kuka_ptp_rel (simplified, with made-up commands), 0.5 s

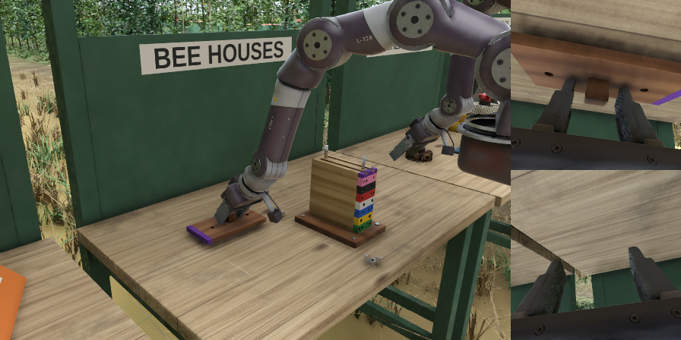R joints 0 43 35 103 -1 -40 0, 507 -189 114, 64 1 -77, -1 100 0, 76. L joints 28 66 27 70 -34 -26 14, 572 395 41, 64 6 -76, -10 99 0, 50. Torso joints 818. Base. Camera -268 900 514, 77 -54 -34, -57 -82 0

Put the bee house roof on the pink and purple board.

L: PTP_REL {A1 -0.05, A2 -0.83, A3 0.04, A4 0.72, A5 -0.27, A6 0.17, A7 0.33}
L: GRIP(1.4)
